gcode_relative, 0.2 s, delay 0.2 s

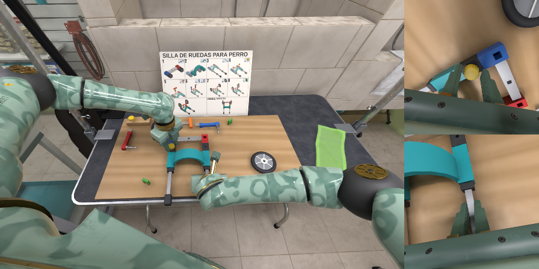R 390 111 29, 51 23 -82, 41 -91 0, 11. L 455 294 54, 1 -1 -100, 95 -30 1, 34. Base. Head 22 50. Camera 134 29 599, 59 24 -77, 38 -93 0

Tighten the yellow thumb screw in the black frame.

T1 G91 G1 X0.0 Y0.0 Z0.0 A0.0 B0.0 C0.0 S0.0
T2 G91 G1 X0.0 Y0.0 Z0.0 A-0.1 B0.3 C22.8 S33.8
